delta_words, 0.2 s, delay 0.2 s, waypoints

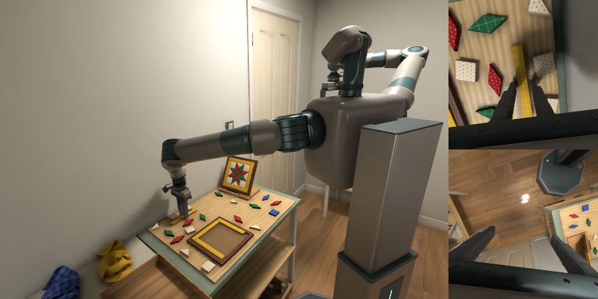R 630 231 1313, 0 100 0, -92 0 -39, 128. L -276 732 1054, 0 100 0, -73 0 68, 33. Base. Camera 763, -2 32 95, 100 6 0

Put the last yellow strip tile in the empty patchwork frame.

R right 0 tipaway 0 L up 7 close 33 B500500500
